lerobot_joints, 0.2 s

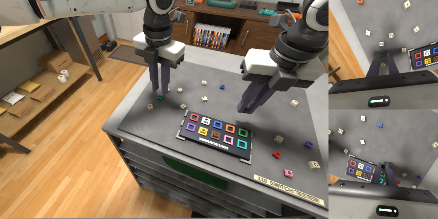R joints 111 56 -102 119 100 -87 71, 408 -230 84, 7 1 -100, -17 -99 -3, 15. L joints 105 9 -104 74 108 -83 30, 507 14 62, 0 -1 -100, -53 -85 1, 25. Torso joints 350. Base. Head 0 52. Camera 145 0 412, 62 0 -79, 0 -100 0
{"right_j1.pos": 111.1, "right_j2.pos": 56.0, "right_j3.pos": -101.5, "right_j4.pos": 118.6, "right_j5.pos": 99.8, "right_j6.pos": -87.2, "right_j7.pos": 71.2, "right_grip.pos": 12, "left_j1.pos": 105.2, "left_j2.pos": 8.9, "left_j3.pos": -104.3, "left_j4.pos": 73.8, "left_j5.pos": 108.1, "left_j6.pos": -82.9, "left_j7.pos": 29.9, "left_grip.pos": 20, "t1.pos": 349.6, "forward.pos": 0.0, "left.pos": 0.0, "turn_left.pos": 0.0, "pan.pos": 0.0, "tilt.pos": 51.9}

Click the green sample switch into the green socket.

{"right_j1.pos": 114.2, "right_j2.pos": 59.2, "right_j3.pos": -103.2, "right_j4.pos": 127.9, "right_j5.pos": 100.2, "right_j6.pos": -86.4, "right_j7.pos": 86.5, "right_grip.pos": 10, "left_j1.pos": 104.2, "left_j2.pos": 9.0, "left_j3.pos": -104.9, "left_j4.pos": 74.1, "left_j5.pos": 107.1, "left_j6.pos": -81.8, "left_j7.pos": 30.2, "left_grip.pos": 20, "t1.pos": 349.5, "forward.pos": 0.0, "left.pos": 0.0, "turn_left.pos": 0.0, "pan.pos": 0.0, "tilt.pos": 51.9}
